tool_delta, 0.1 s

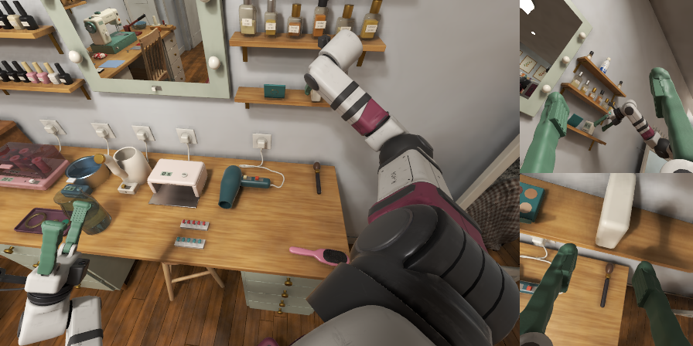R 184 316 644, 7 72 69, 99 0 -11, 60. L -342 346 215, 32 -72 62, 30 -54 -78, 86. Camera 744, 0 73 69, 100 0 0

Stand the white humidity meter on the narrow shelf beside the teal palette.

done
